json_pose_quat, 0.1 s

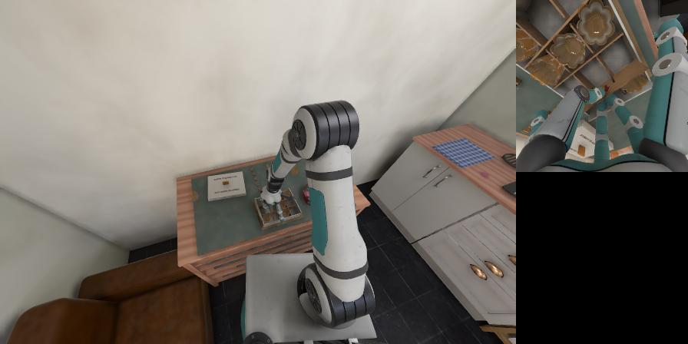R 463 113 85, -3 7 -100, -25 96 8, 2, tips 0 -6 146, 104 -33 136, 6 8 148, -6 8 148, -103 -33 137. Base. Camera 19 185 899, 64 -2 -77, -3 -100 0
{"arm": {"position": [0.463, 0.113, 0.085], "rotation": [0.011, 0.127, -0.991, -0.039], "gripper": 0.002, "thumb": [0.000, -0.006, 0.146], "index": [0.104, -0.033, 0.136], "middle": [0.006, 0.008, 0.148], "ring": [-0.006, 0.008, 0.148], "little": [-0.103, -0.033, 0.137]}, "base": [0.000, 0.000, 0.000]}

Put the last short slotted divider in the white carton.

{"arm": {"position": [0.462, 0.113, 0.081], "rotation": [0.025, 0.122, -0.992, -0.037], "gripper": 0.000, "thumb": [0.000, 0.001, 0.141], "middle": [0.003, 0.002, 0.145], "ring": [-0.002, 0.003, 0.145]}}
